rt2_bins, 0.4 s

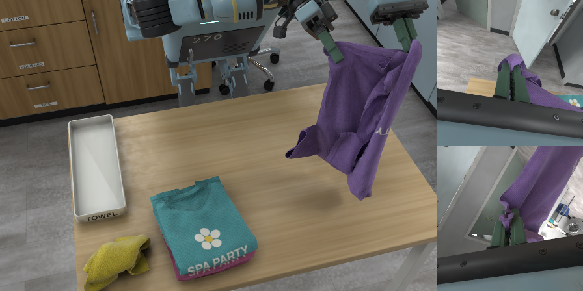R 599 124 1195, 88 26 -40, -48 57 -67, 5. L 637 265 1227, 91 -2 -42, -2 -100 0, 4. Base. Camera 1325 -328 1828, -64 17 -75, 24 97 1

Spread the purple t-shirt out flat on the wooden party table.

0 128 128 128 128 128 128 241 128 128 127 127 128 127 163 128 128 128
